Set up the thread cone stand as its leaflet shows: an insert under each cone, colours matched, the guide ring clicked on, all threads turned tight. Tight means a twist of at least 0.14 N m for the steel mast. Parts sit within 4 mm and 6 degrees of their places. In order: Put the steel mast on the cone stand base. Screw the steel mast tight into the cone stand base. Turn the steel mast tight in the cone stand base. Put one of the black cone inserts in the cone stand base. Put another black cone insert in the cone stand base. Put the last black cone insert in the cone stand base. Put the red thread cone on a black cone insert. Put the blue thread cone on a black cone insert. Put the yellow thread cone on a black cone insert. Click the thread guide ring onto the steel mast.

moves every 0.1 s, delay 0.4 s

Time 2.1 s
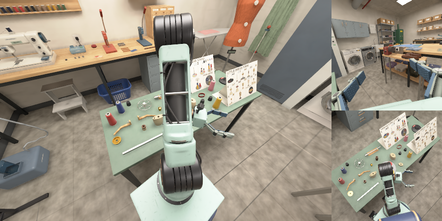C547 R576609331596507475476483404138e503518332

hold
B500499500
B500496500
B499491500
B499486500
B498482500
B498478500
B498475500
B498471500
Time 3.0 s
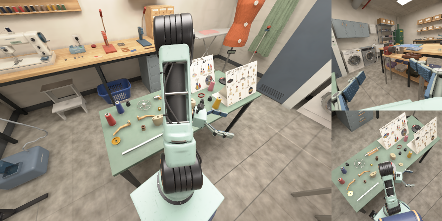C547 R576609331596507475476483404138e503518332

B497468500
B497467500
B497465500
B497464500
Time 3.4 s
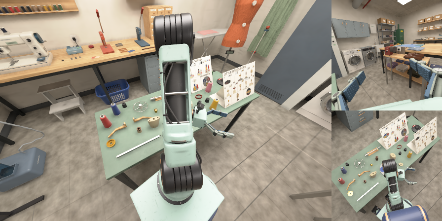C547 R576609331596507475476483404138e505518333

B497463499
B497463499
B497463500
B497464500
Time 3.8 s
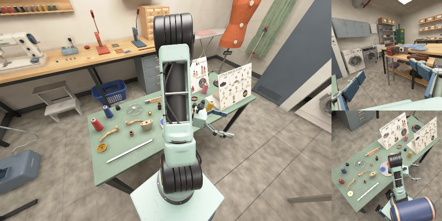C547 R576609331596507475476483404138e503518332

B497465500
B497468500
B498471500
B498473500
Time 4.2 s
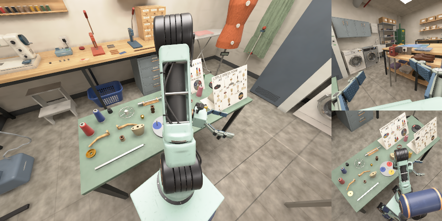C547 R576609331596507475476483404138e503518332

B498477500
B498480500
B499484500
B499489500
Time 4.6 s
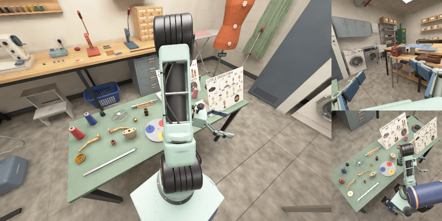C547 R576609331596507475476483404138e503518332

B499494500
hold
hold
R499500500500500500460
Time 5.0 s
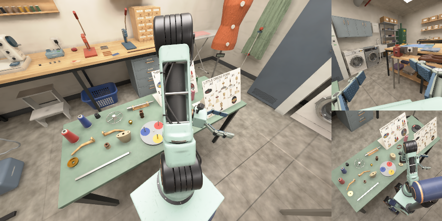C547 R576609331596507475476483404138e503518332

R496501503501499500460
R492502506502498500460
R492502506505495501460
R494501506509492502460
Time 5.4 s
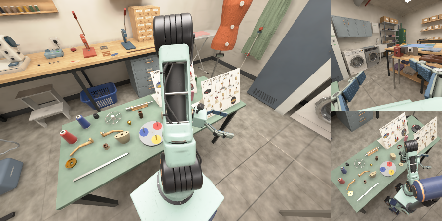C547 R576609331596507475476483404138e503518332

R493498508512491503460
R491497513514491505460
R489495518515492508467
R488493520515493509500
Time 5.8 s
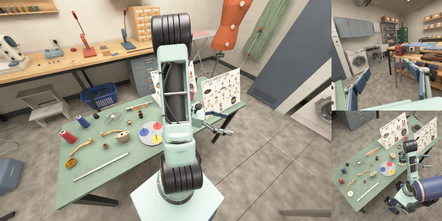C547 R574610333597509479480486403102e501518331

R487492522514495510500
R486491524514496511500
R485490525514496512500
R484490526514497513500
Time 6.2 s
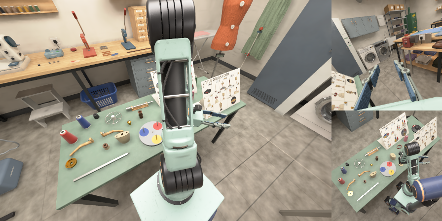C547 R569608340598521496494508401040e501508316

R483490527513498513500
R482490527512498514500
R481490527512498514500
R481489527512498514500
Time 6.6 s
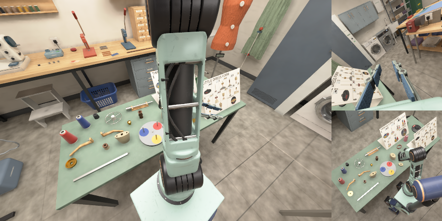C547 R563604350592537509497529404040e504501299

R479489529511498515500
R478489529511499516500
R476490529510499516500
R474489530509498516500
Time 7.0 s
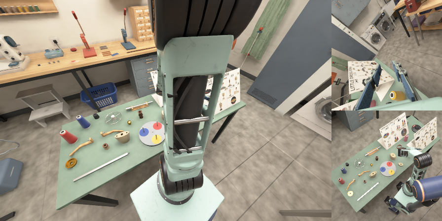C547 R555600360584552518493543410040e506498290

R472489530509497517500
R470489530508497517500
R468490530507496517500
R465491531506494518500
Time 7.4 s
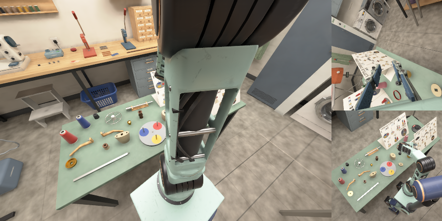C547 R545595373569566529482554418040e507497283

R463492529505494517500
R460494528504493517500
R457497528502491517500
R456501526501490517500
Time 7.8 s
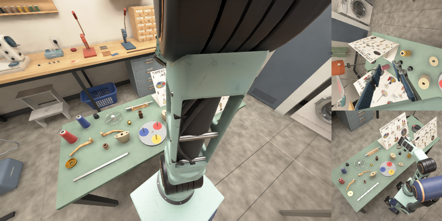C547 R532590386549577540471558423040e508497280

R455505523499488516500
R453509522498487515500
R452515519497486513500
R452520517496485512500
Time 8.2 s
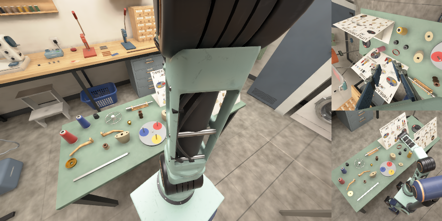C547 R515587399524585548465553423040e508497284

R453524515495485511500
R454527512494484510500
R454530510494484509500
R454532509493484508500e504518543
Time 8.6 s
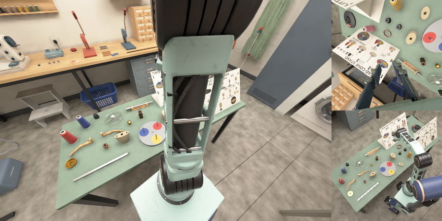C547 R494591408497588547470544415040e506499293

R456535507493483506500
R458536506493483505500
R458537505492483504500
R458538505492483503500
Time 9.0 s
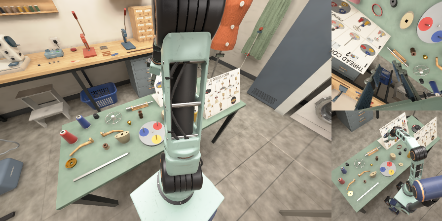C547 R474601414474590536485533407040e505504309

R460538505492484502500
R462537504492484501500
R464537504491485499500
R470535503492486497500
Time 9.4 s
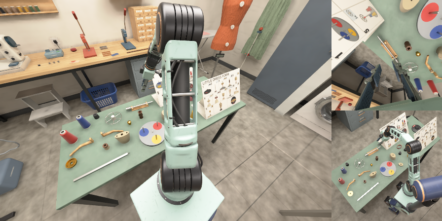C547 R455617418461590517507521403040e505516329

R480531501494490496500
R491527500497495495500
R497521500499498497500
R499514500
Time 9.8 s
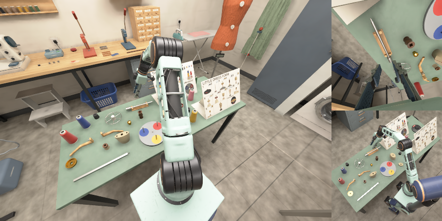C547 R438633419459591495531508405040e497536348

R499507500
hold
hold
hold
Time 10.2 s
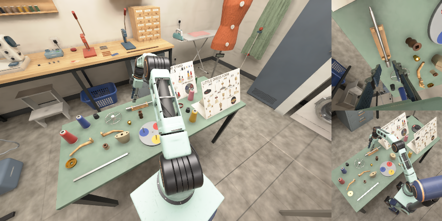C547 R433645420466593484541500409040e490550355

hold
R500506500
R500513500
R500524500
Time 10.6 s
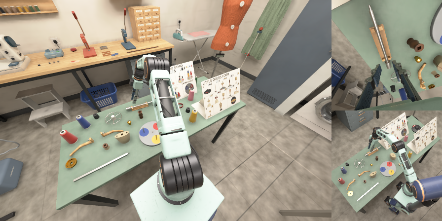C547 R432647420466593485541500409040e489551355

R500531499
R499532499
R498526499
R498518500
